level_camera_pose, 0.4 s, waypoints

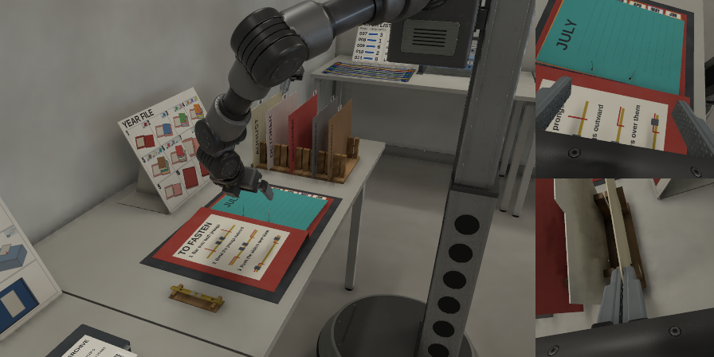R 63 483 1771, -24 74 -63, -92 4 39, 1. L -44 545 1068, 28 71 65, 92 0 -40, 110. Base. Camera 690, 0 43 90, 100 -1 0
R516621693476574437408504539001 L489636517528571565592500460110 B500500500

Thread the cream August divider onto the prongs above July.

R513608685477574437408505539000
